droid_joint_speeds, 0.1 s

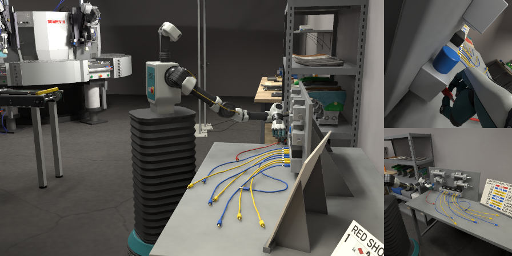R joints 49 14 36 -40 -101 110, 507 -504 44, -8 -24 -97, -52 -82 24, 2, tips 20 34 107, 18 57 109, 7 46 62, -10 43 56, -22 42 51. Torso joints 373. Base. Camera -874 -2317 651, 40 89 -22, 91 -42 -1

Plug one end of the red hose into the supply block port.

[0.00, 0.00, 0.00, 0.00, 0.00, 0.00, 1.00, 0.000, 0.000, 0.000, 0.000, 0.000, 0.000, 0.000, 0.000, 0.000, 0.000, 0.000, 0.000, 0.000, 0.000, 0.000, 0.000, 0.000, 0.000, 0.00]
